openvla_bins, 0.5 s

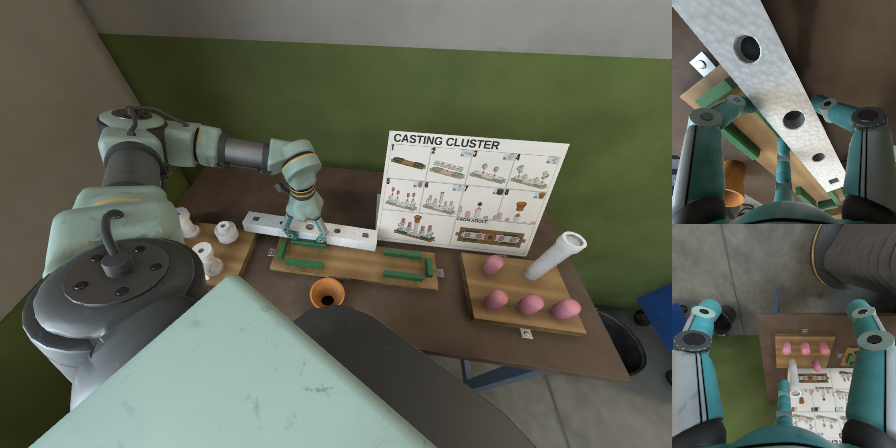R 498 193 257, 0 63 78, -79 -48 39, 142, tips 0 -82 147, 71 41 147, -71 41 147. L -77 19 715, 0 63 78, 16 -77 62, 64, tips 0 42 146, 33 -20 146, -34 -20 146. Base. Head 38 51. Camera 615, 0 -63 -78

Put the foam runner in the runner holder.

128 128 128 128 128 128 255 128 128 128 128 128 128 128 128 128 133 121 115 128 128 128 82 128 127 128 128 128 128 129 128 128 128 128 128 128 128
